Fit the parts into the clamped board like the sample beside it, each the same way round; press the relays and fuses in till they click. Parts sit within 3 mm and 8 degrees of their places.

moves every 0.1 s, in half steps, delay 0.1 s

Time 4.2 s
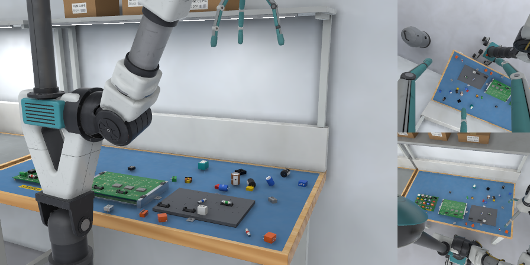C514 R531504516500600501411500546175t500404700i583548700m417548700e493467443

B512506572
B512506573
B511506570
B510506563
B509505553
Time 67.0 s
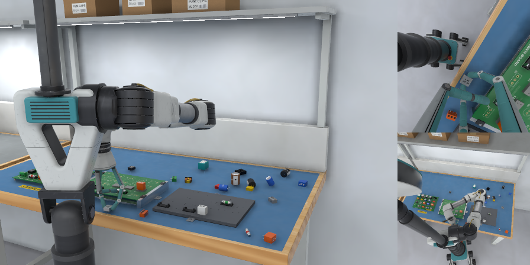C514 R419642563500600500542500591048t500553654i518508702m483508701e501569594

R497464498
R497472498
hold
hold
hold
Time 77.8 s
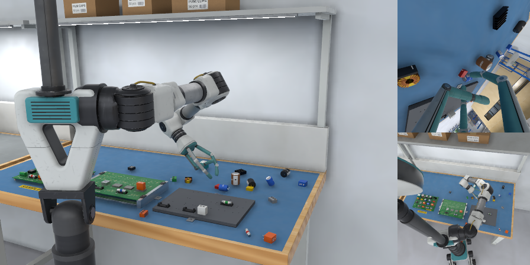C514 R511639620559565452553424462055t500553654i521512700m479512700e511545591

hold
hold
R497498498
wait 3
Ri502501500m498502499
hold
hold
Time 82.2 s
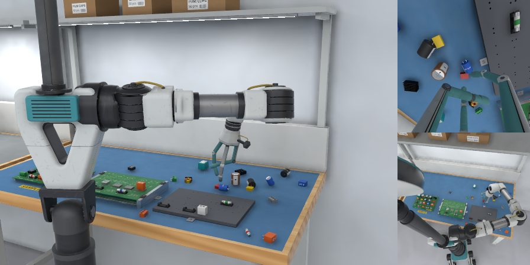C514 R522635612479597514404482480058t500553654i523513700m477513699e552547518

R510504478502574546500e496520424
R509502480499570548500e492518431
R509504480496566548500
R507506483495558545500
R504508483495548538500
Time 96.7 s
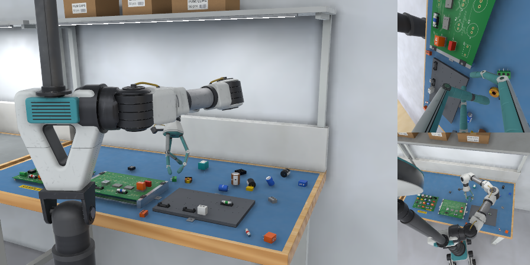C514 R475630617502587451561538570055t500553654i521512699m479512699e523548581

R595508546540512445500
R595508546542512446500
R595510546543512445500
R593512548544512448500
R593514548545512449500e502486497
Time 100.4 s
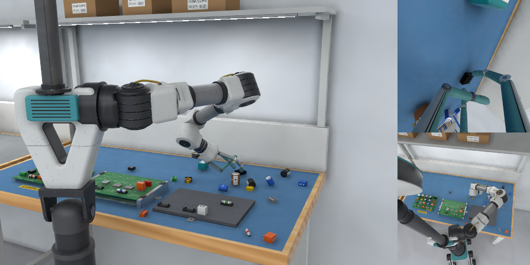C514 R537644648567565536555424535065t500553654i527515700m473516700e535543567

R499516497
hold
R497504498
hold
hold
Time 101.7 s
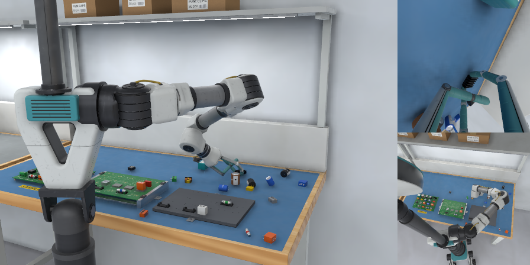C514 R538647648565565541554424535056t500553654i522512701m478512701e537544564

Ri491497499m509497499
Ri492499499m509499499
hold
hold
R498488499
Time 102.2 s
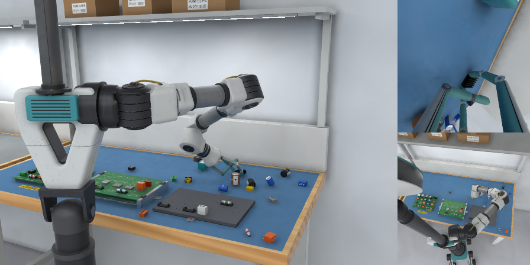C514 R538647648565565541554424535054t500553654i521510701m479510701e537544564

R498478499
R498466499
R497462498
R497470498
hold
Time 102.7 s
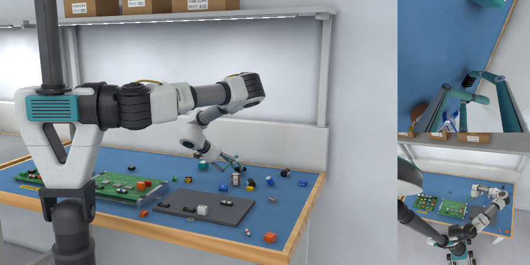C514 R538643648564565541554424535054t500553654i522510702m479510701e537543563

R498492499
hold
hold
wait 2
R474488489488498506500
R449478479475496515500
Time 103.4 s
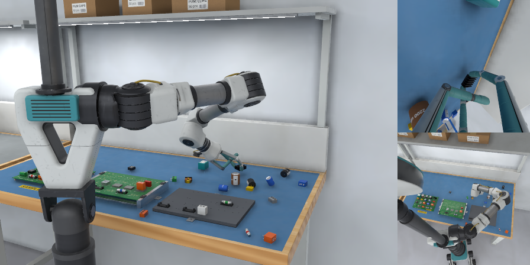C514 R538641648564565541555424535054t500553654i522510702m479510701e538542562

R421466470462492523500
R409462463456492528500
R400460462451490532500
R397460463449490535500e488474514
R397460463451488536500
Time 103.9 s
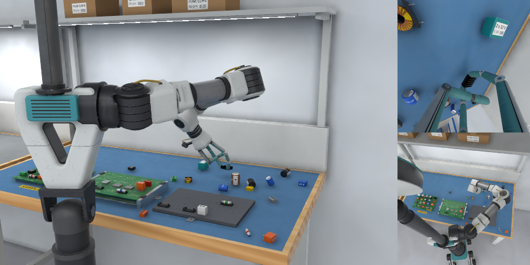C514 R521637640550584522563447557054t500553654i522510702m479510701e537537562

R397462463449488538500
R397464463451486539500
R399464464453486540500
R399466464454486541500
R399466464454486541500
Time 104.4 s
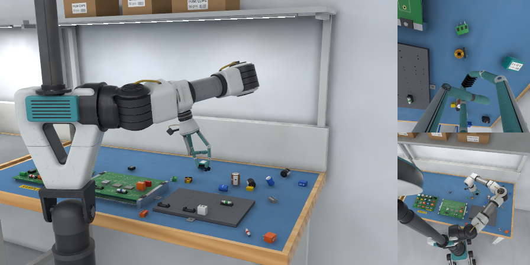C514 R498630631524597493566489575054t500553654i522510702m479510702e533535568

R399470464455486544500
R399472464455486544500e473520535
R399472464456488545500
R400474462458488546500
R401480463460488548500
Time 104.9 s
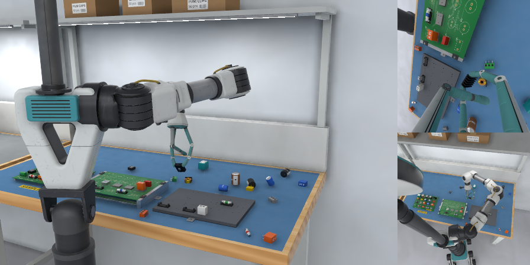C514 R475624621496593462554534577054t500553654i522510702m479510702e528538575

R405488466463488547500
R417498469469490542500
R432510475474494533500
R457524482482496522500
R476534488
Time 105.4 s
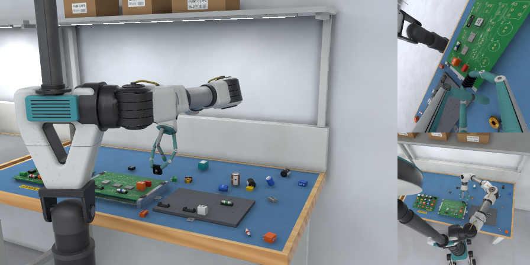C514 R456622613474576441534565568054t500553654i522510702m479510702e522548582

R489528495497500505500
hold
hold
hold
hold
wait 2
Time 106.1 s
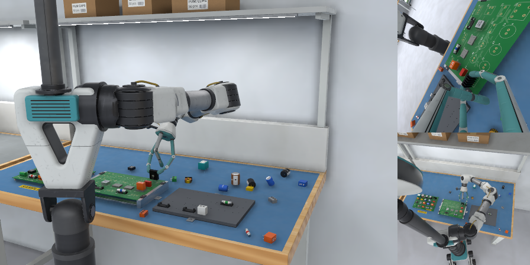C514 R454627612471573438531568566054t500553654i522510702m479510702e521552583

R498498499497500501500
R497500501493500503500
R497502501492500504500e488506511
R499502502493500503500
R498502499
R498504496
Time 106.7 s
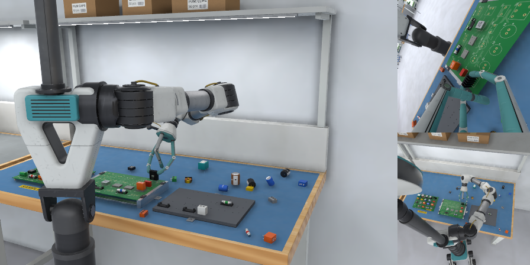C514 R454627613470570435530571564054t500553654i522510702m479510702e519553584

R498504496
R499504497
R499504497
hold
R497502498
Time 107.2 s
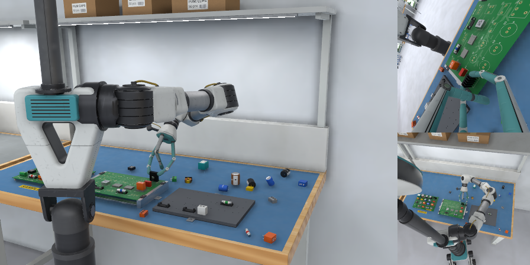C514 R454628612470570435530571563054t500553654i522510702m479510702e519554584

hold
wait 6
R499498497
R499500497
R498502499
R498504499
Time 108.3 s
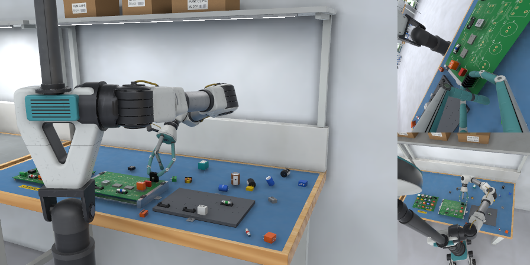C514 R454629612470570435530571563054t500553654i522510702m479510702e519554584

R497504498
hold
hold
hold
hold
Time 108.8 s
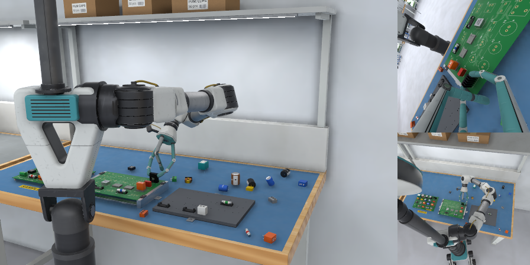C514 R454630612470570435530571563054t500553654i522510702m479510701e519554584

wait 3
Ri507504500m492505500
Ri508505500
Ri509505500m492505500
Ri503502499m497502499
Ri498501499m501501499
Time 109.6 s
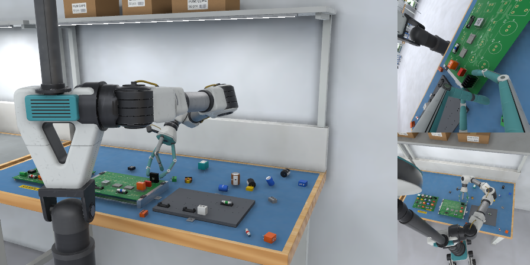C514 R454630612470570435530571563066t500553654i529515702m472515701e519554584

Ri497500499m502500499
Ri498500499
Rm501500499
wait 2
R502464497503500499500
R511436495507500497500
R542430488521500490500
R574448478537500482500
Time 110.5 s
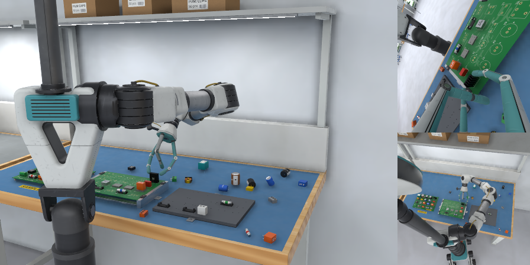C514 R455626612470571436530570564064t500553654i527515700m473515700e520552583

R598474471549500478500e588446401
R609494469553500476500e590452380
R610508467554498474500
R611512470557498474500
R609516469555498473500
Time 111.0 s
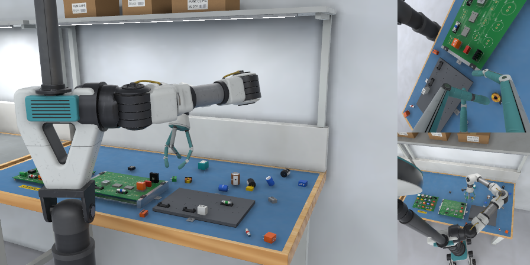C514 R475622609482591463538541583064t500553654i527515700m473515700e537542563

R609516469555500473500
R609518469554500474500
R609520469554500474500
R609522469554500474500
R609524469555500473500
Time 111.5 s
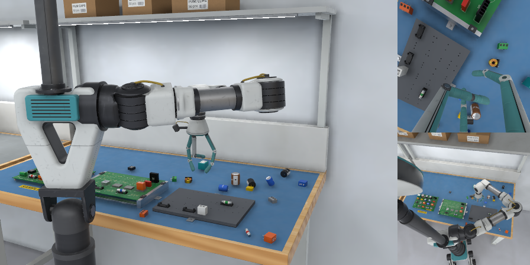C514 R500627606500600503542497591064t500553654i527515700m473515700e550543531

R610524471555500473500
R610526471555498473500e485540312
R609526473555498473500e469538323
R605528475553500473500e462536337
R591526478546500479500e459526362
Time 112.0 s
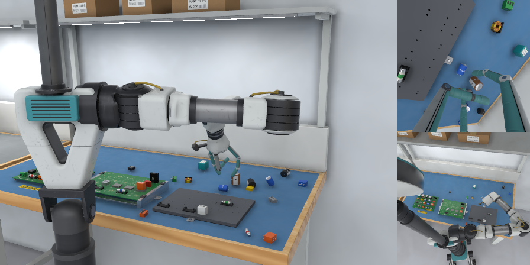C514 R525632603518589542537454581064t500553654i527515700m473515700e550550494

R576526482537500482500e463522399
R554530486526500487500
R534532490518500491500
R516524494
R505512496505500496500
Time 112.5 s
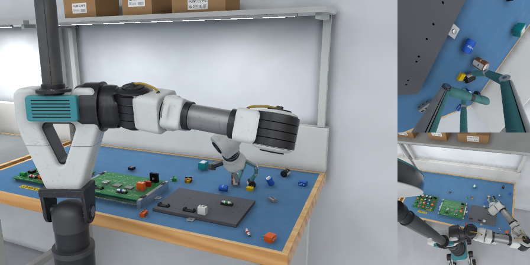C514 R542638601528572563530431566064t500553654i527515700m473515700e544555474

hold
hold
R497498501500500500500
hold
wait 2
R498498499
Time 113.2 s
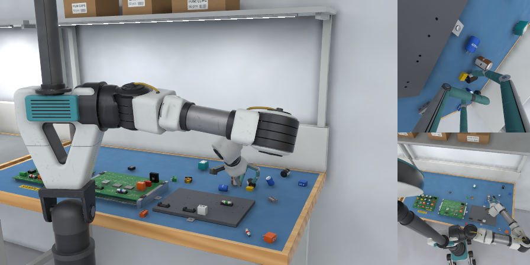C514 R543639601529571565529429564064t500553654i527515700m473515700e543555473

Ri496498500m504498500
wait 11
R497498501
hold
hold
R506510509500504500500
R512520518500510500500
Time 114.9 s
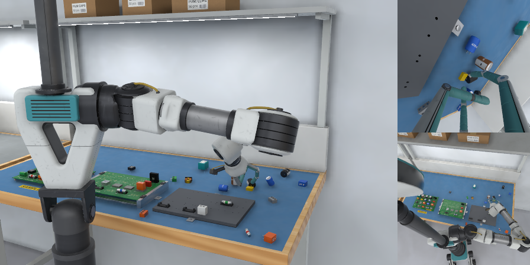C514 R543639601529571565529429564058t500553654i523513700m477513699e543555473

R516528523500512500500
R515530520500512500500
R508528513
R504522505e505506521
R500514500
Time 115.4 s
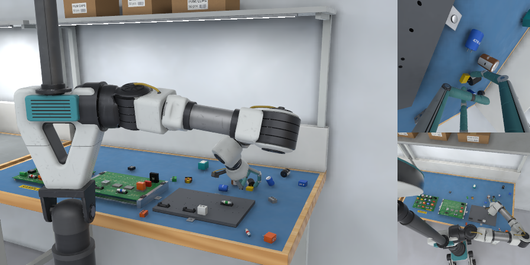C514 R546645604533571563533429562058t500553654i523513700m477513699e546556481

R498506499
hold
hold
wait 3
Ri495497501m504498501
hold
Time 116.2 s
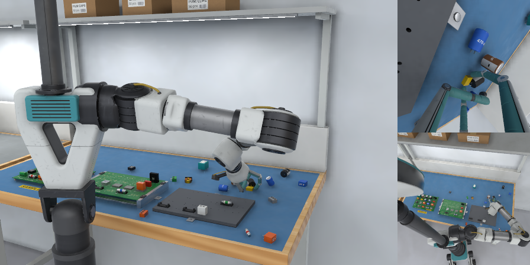C514 R546647605533571562534429562058t500553654i523513700m477513699e546557482

Ri494497500m505497501
Ri493496499m506496500
Ri493496499m507496499
Ri493497499m508496499
hold
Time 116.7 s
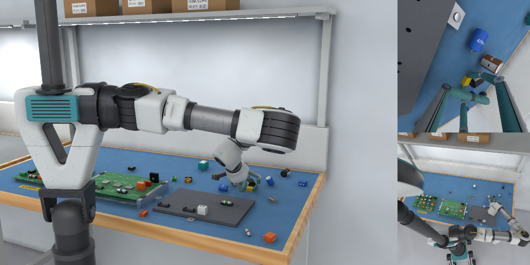C514 R546647605533571563534429562050t500553654i517509701m481510701e546557482

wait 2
R498496499
R497496498
R496494492
R494496484
R494496481
R494496481
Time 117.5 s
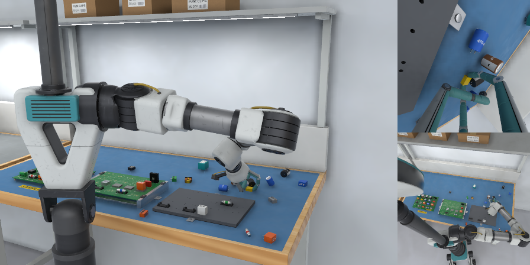C514 R546647604533571562534429562049t500553654i518508701m482509701e546557481

hold
hold
hold
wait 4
R497488498
R497478498
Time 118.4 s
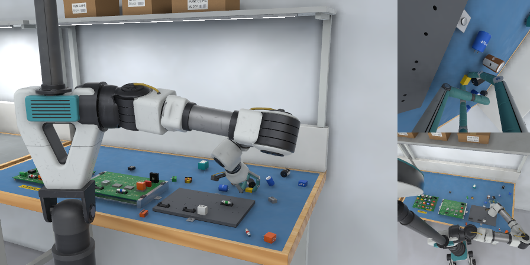C514 R546646601533571562534429562049t500553654i518508701m482508701e545557478

R497466498
R498462499e493500483
R497470501
hold
hold
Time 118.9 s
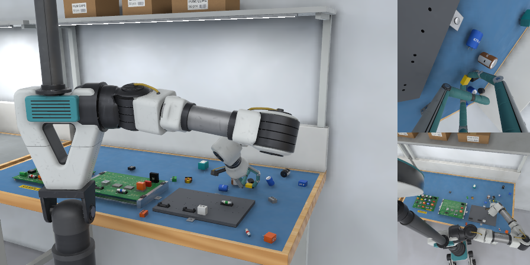C514 R546641601533571562534429562049t500553654i518508701m482508701e544557476

hold
R498498499
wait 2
R465488505491500503500
R430478513479500510500
R395468522468500514500
R375466525461500517500
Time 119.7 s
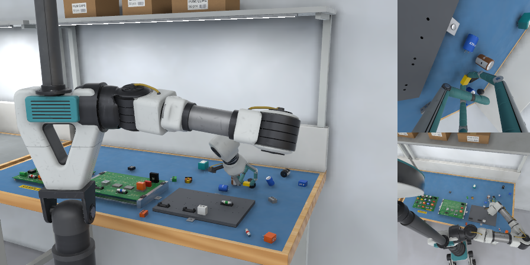C514 R541639602532574559535433565049t500553654i518508701m482508701e546555479

R365464526457498519500
R361462525456498521500
R360462527456498521500e511456671
R360462527458498522500e496450675
R361462528458498522500e479448670
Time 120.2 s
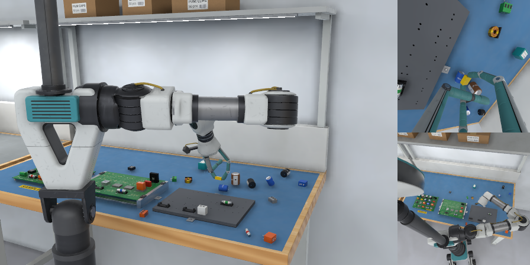C514 R514634606520592535542460581049t500553654i518508701m482508701e552547512

R364462527458500522500e466448661
R364464527458500522500
R363464529458498522500
R361466528458498522500
R361468528458498522500
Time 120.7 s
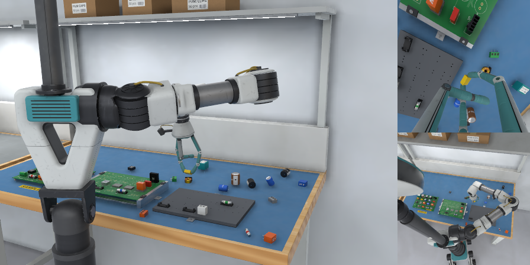C514 R484627610505600505545493589049t500553654i518508701m482508701e544537548

R363470529458498522500
R363472529460498523500e421506613
R361478528460500523500e415514609
R360488530460500523500e409528603
R361506528460500523500e403548598
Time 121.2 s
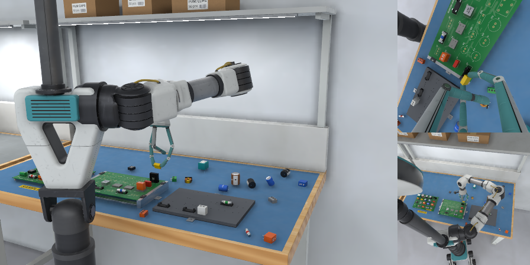C514 R454621614490596474542527586049t500553654i518508701m482508701e527536575

R363520529460500523500e393560594
R366528529460500523500e387568585
R370534526462500523500
R388536522466500520500
R407534518474500516500
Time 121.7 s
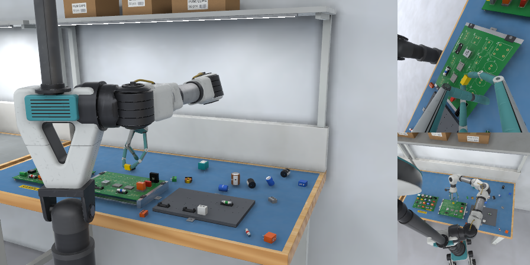C514 R425624619476581447535558573049t500553654i518508701m482508701e504547595

R440538509483500510500
R466540503
R486530500
hold
hold
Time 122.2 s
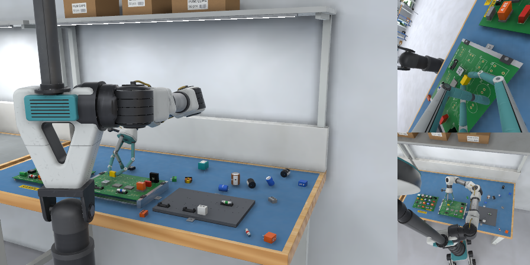C514 R412631621470571437530570565049t500553654i518508701m482508701e491558601

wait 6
R498498496
hold
hold
hold
hold
R499500497
R499504497499500502500
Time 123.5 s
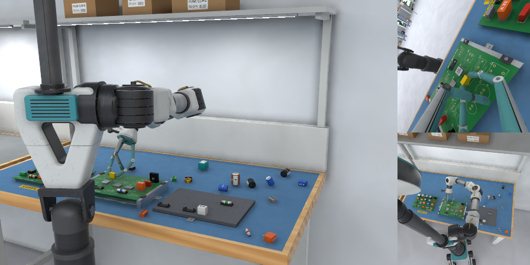C514 R412632621470572437530570565049t500553654i518508701m482508701e491559601

R498506496
R498506496
R498504496
R498504496
hold
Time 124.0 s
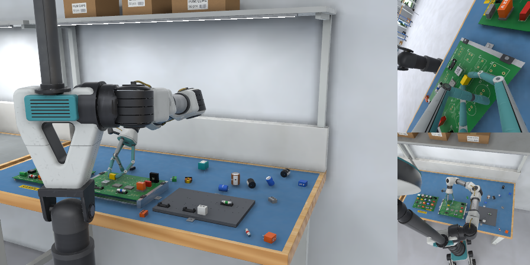C514 R412633620470571437530570565049t500553654i518508701m482508701e491560600

R499504497
hold
hold
hold
hold
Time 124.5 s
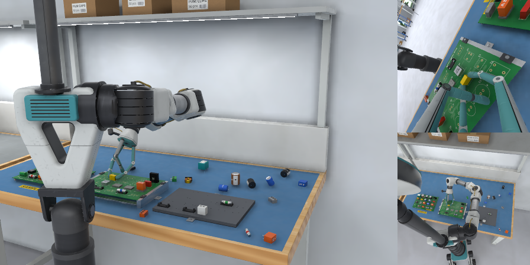C514 R412634620470571437530570565049t500553654i518508701m482508701e491560600

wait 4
R497500498
R497502498
R497504498
R498504499
hold
hold
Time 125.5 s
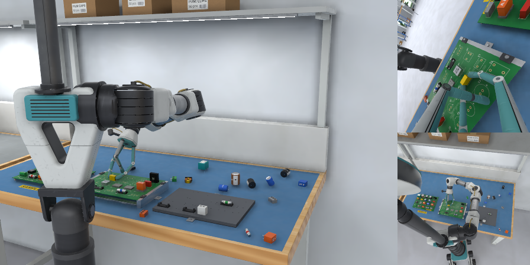C514 R412635620470571437530570565049t500553654i518508701m482507701e491561600

hold
hold
hold
hold
hold
Ri506504500m494503500
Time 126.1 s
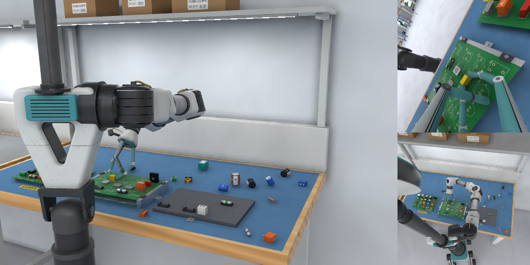C514 R412635620470571437530570565048t500553654i518508701m483507701e491561600

Rm495503499
Ri506503500m495503499
Ri502502499m496503499
Ri500501499m498503500
Ri499501499m500503500
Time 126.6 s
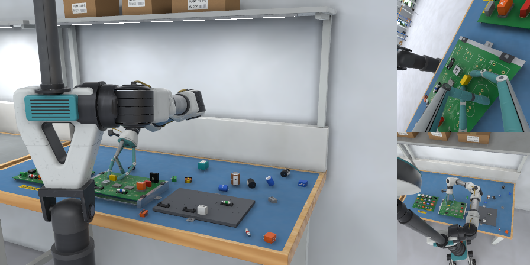C514 R412635620470571437530570565058t500553654i524512701m476511700e491561600

hold
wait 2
R497474508509500494500
R498454520518500488500
R498452545535502478500e499422509
R499468565549504468500
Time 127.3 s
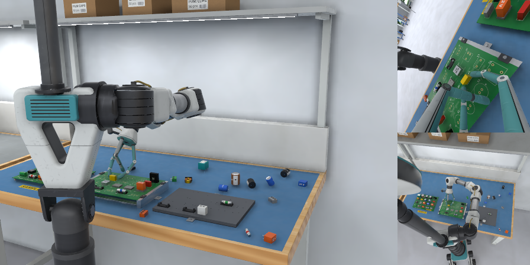C514 R412633622471574440531567567058t500553654i523513700m477513700e491558601

R500482580559508463500
R498488587566508461500
R498492587568508462500
R498496587568508462500
R498498587567508463500
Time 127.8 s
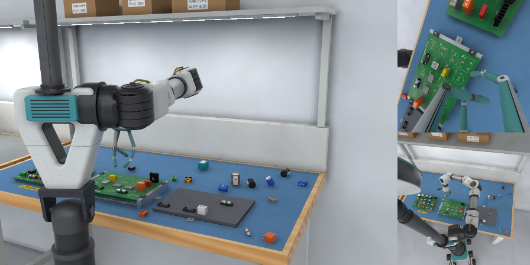C514 R414630640491597476547525585058t500553654i523513700m477513700e487539603

R500500585566508465500
R501504576559506471500e439444507
R500510563552506475500i500501499e439458507
R500520546538504480500e451484507
R498528530526504487500e460502509
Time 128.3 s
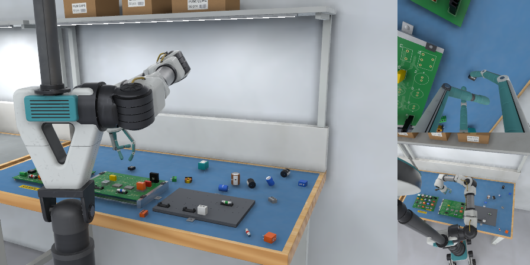C514 R416631661515597520552475582058t500553654i523513700m477513700e476526604

R499524516515502493500
hold
hold
hold
R498498499
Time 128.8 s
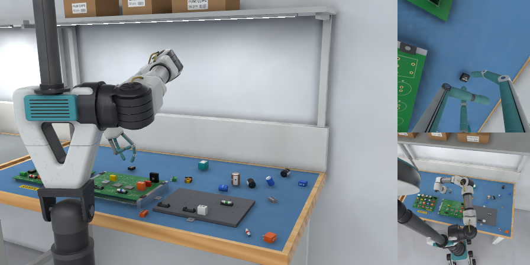C514 R416635666521593531551463578058t500553654i523513699m477513700e471526605

hold
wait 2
R506514502
R514528505501500498500
R520538506
R518536505
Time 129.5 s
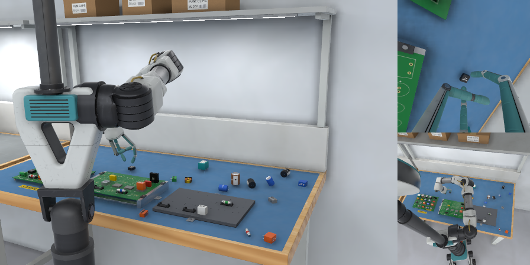C514 R417637666521593531551463578058t500553654i523513699m477513700e471527605

R513532502
R504524501
R501514498
hold
hold
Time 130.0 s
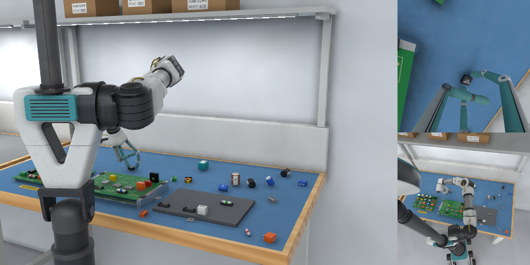C514 R420644667521593531551462578058t500553654i523513699m477513700e471531606

hold
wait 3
Ri496498501m505497500
hold
Ri496498501m506497500
Ri495497500m506497500
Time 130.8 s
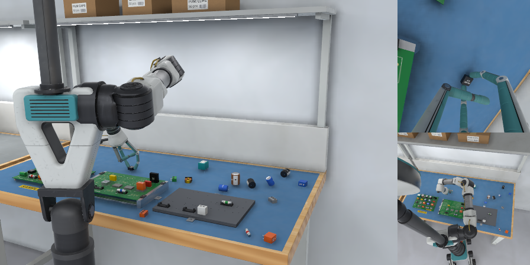C514 R420644667521593531551462577053t500553654i520512700m481511700e472531606

Ri494497500m506497500
Ri494497500m506497500
Ri494497500m507497499
Ri493497499m509496498
Rm511496497
hold
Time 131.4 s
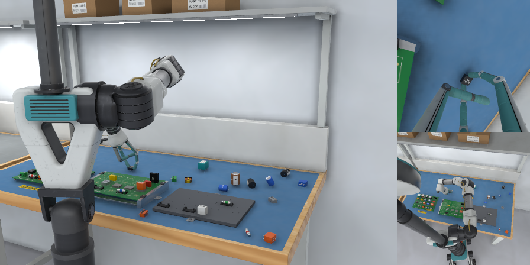C514 R420644667521593531551462577049t500553654i519510702m484508701e472531606

Rm512498496
hold
hold
R498490499
R498480499
